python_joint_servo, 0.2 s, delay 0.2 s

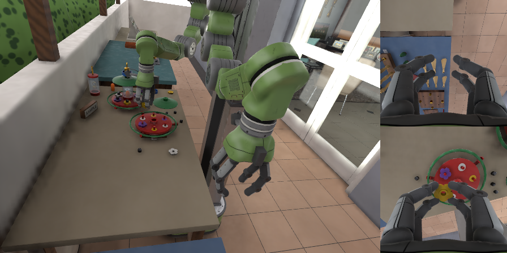R joints -52 -22 68 59 130 134 -70, 322 107 174, 0 -1 -100, -31 -95 1, 17, tips 19 -17 146, 18 16 145, -18 16 146, -18 -17 146. L joints 83 1 63 53 70 -160 -15, 134 655 269, 0 0 -100, -100 3 0, 36, tips 18 26 146, 18 -26 146, -18 -26 146, -18 26 146. Torso joints 839. Base. Camera 333 938 611, -22 -81 -54, -97 18 13
right.servo_j([-0.903, -0.378, 1.184, 1.038, 2.263, 2.345, -1.224])
right.gripper.move(0.017)
right.move_thumb(0.019, -0.017, 0.146)
right.move_index(0.018, 0.016, 0.145)
right.move_middle(-0.018, 0.016, 0.146)
right.move_ring(-0.018, -0.017, 0.146)
left.servo_j([1.454, 0.018, 1.102, 0.922, 1.223, -2.784, -0.262])
left.gripper.move(0.036)
left.move_thumb(0.018, 0.026, 0.146)
left.move_index(0.018, -0.026, 0.146)
left.move_middle(-0.018, -0.026, 0.146)
left.move_ring(-0.018, 0.026, 0.146)
torso.move(0.839)
base.move(0.000, 0.000, 0.000)

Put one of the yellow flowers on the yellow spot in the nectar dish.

right.servo_j([-1.007, -0.366, 1.035, 1.095, 2.363, 2.199, -1.054])
right.gripper.move(0.002)
right.move_thumb(0.019, -0.006, 0.141)
right.move_index(0.018, 0.001, 0.139)
right.move_middle(-0.018, -0.001, 0.138)
right.move_ring(-0.018, 0.001, 0.138)
left.move_index(0.018, -0.026, 0.147)
left.move_middle(-0.018, -0.026, 0.147)
left.move_ring(-0.018, 0.026, 0.147)
